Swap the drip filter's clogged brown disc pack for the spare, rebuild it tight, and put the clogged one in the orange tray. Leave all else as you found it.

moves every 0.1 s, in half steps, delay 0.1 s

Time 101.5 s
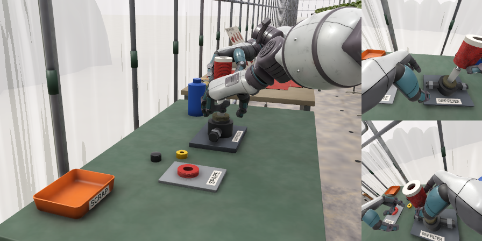C518 R536555520475562425405500532029t521524653i522592655m508555579e660551626 L532573485504582557600500494050t521490653i521394655m509446593e596504346

R500478500
R500462500
R500452500 L500500502
R500444502e489470507 L502504516
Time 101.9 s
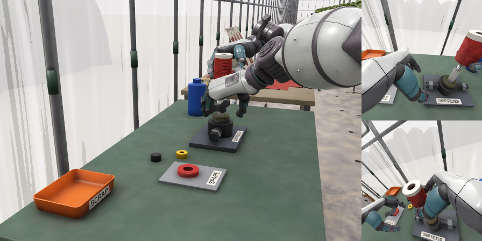C518 R536552520475562425405500532029t521524653i522592655m508555579e659549626 L532573485504582557600500494050t521490653i521394655m509446593e596504346

R503448505e493468508 L501510533
R508460527e514474517 L504518552
R516478552t505543486m500501500e537480529 L505522569
R522490571498500500500e555484537 L507526578e449512565
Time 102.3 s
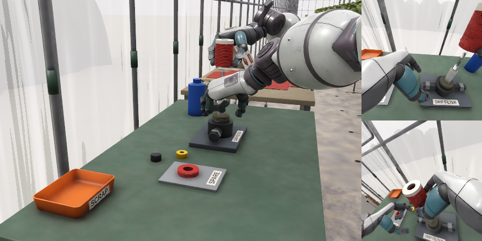C518 R537541522475562426405500532029t521524653i522592655m508555579e658543628 L533575490504582557600500494050t521490653i521394655m509446593e592505351

R526496580e566484539 L505522577e453512564
R529500584e569482536 L503518561e462510551
R529500582e569482534 L503512540e476508538
R528500578e566482530 L502506520
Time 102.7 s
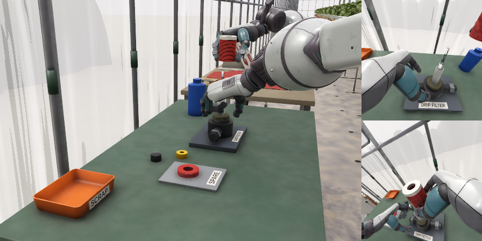C518 R542540538475561425405500532030t522524653i522592655m508556579e671540636 L533580506504582557600500493050t521490653i521394655m509446593e582507364

R525498576
R523498569
R519500557
R513502540
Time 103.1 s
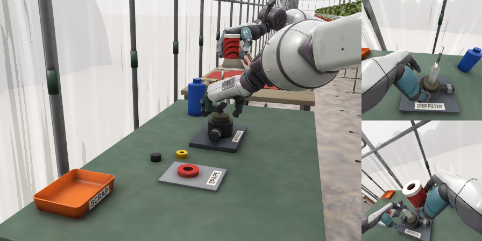C518 R548539554475561425405500532030t522524653i522592655m508556579e684536641 L534580508504582557600500494050t521490653i521394655m509446593e581508366

R508500527 L500500500
R505500513
hold
hold
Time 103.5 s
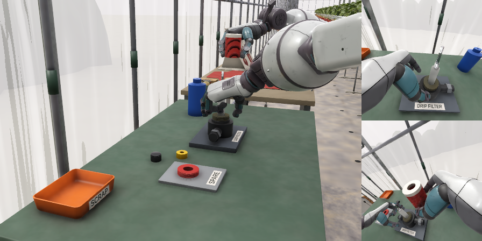C518 R550540560475561425405500532030t522524653i522592655m508556579e689535643 L534580508504582557600500494050t521490653i521394655m509446593e581508366

hold
L502506510t500496500i500502500
L503512522i500504500
L505516530
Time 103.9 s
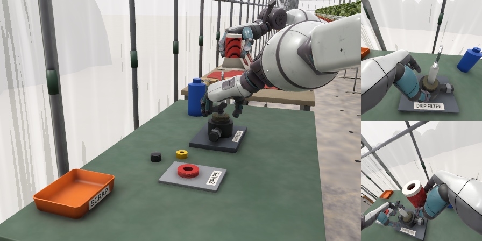C518 R550540560475561425405500532030t522524653i522592655m508556579e689535643 L534581510504582557600500493048t521489653i521395655m509446593e580508367

L505518530500498502500t500496500m500500499
L504518528t500489500i501509500m500500497
L503514524t500498500i500502500m500500499e487506525
L503506516t500503500i500499500m500500501
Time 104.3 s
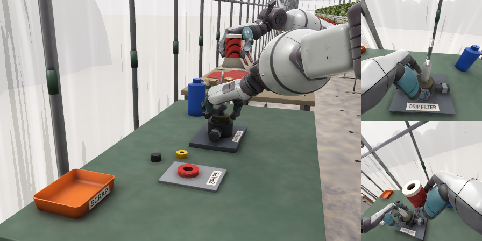C518 R550540560475561425405500532030t522524653i522592655m508556579e689535643 L535585516503582557600500494037t521481653i522401655m509446591e577512372

hold
R500500500
Lt500498500i500502500
Lt500494500i500506500
Lt500490500i500509500
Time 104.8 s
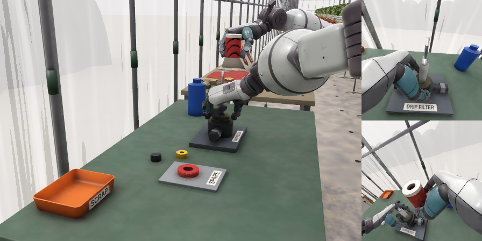C518 R550540560475561425405500532030t522524653i522592655m508556579e689535643 L535585517503582557600501494043t521485653i521399655m509446593e576512374

Lt500489500i501510500
Lt500490500i501511500
Lt500501500i500502500
Lt501492499i501511498m500500498
